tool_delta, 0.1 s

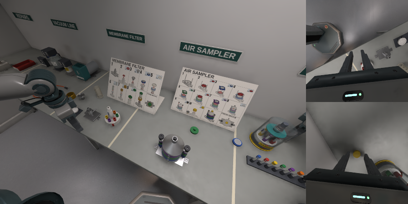R 793 642 341, 0 100 0, -83 0 -55, 58. L -358 498 311, 0 100 0, -69 0 72, 31. Base. Camera 677, 0 73 69, 100 0 0

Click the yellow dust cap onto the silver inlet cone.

R499499517500500500500 L500500500 B500500500
